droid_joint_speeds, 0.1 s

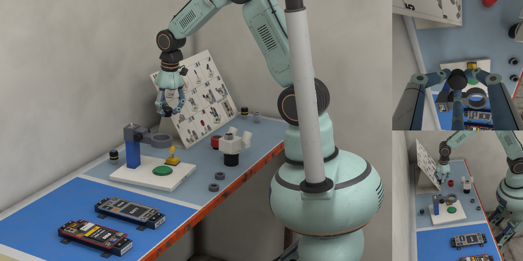R joints 17 16 107 3 42 -154, 449 -146 953, 10 -5 -99, -70 70 -11, 32, tips 0 -23 146, 19 12 146, -23 13 146. Torso joints 236. Base. Camera -305 1759 1683, 30 -88 -37, -95 -32 -1

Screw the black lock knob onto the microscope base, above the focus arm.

[-0.42, 0.16, -0.49, -0.11, 0.40, -0.18, 0.88, 0.000, 0.000, 0.000, 0.000, 0.000, 0.000, 0.000, 0.000, 0.000, 0.000, 0.000, 0.000, 0.00]
